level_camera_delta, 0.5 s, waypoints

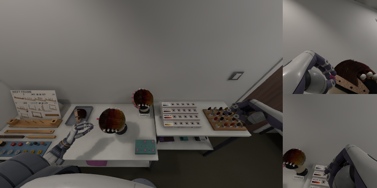R 366 336 231, -57 76 32, 18 -26 95, 0, tips 21 44 81, 18 48 125, 6 44 75, -10 40 66, -22 39 59. L -332 588 295, 81 27 53, 0 89 -46, 3, tips 14 -38 124, 24 -56 125, 6 -55 125, -10 -43 56, -22 -42 51. Base. Head 13 44. Camera 857, 0 70 72, 100 0 0

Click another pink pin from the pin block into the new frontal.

R500500500t500500500i500500500m500500500r500500500l500500500 L505502503500500500497t501490497i498506498m500505498r500500500l500500500 B500500500
